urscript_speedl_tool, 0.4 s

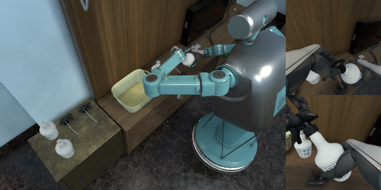R 341 1097 1071, -50 84 -22, -48 -7 87, 62, tips 15 7 124, 21 84 125, 4 84 125. L 267 981 1020, 55 76 35, 58 -4 -81, 18, tips 16 -30 125, 21 -65 126, 4 -62 125. Base. Camera 1225, 1 82 58, 100 -1 0

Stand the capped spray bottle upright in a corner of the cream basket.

speedl(in_tool([0.001, -0.004, 0.000, 0.45, 0.01, -0.14]), a=5) # right
rq_move(129) # right
set_thumb([0.000, 0.000, 0.000]) # right
set_index([0.000, 0.000, 0.000]) # right
set_middle([0.000, 0.000, 0.000]) # right
speedl(in_tool([0.002, -0.001, 0.002, 0.00, -0.01, 1.94]), a=5) # left
rq_move(255) # left
set_thumb([0.008, -0.073, -0.029]) # left
set_index([-0.003, 0.048, -0.016]) # left
set_middle([0.001, 0.014, -0.009]) # left
set_base([0.000, 0.000, 0.000])
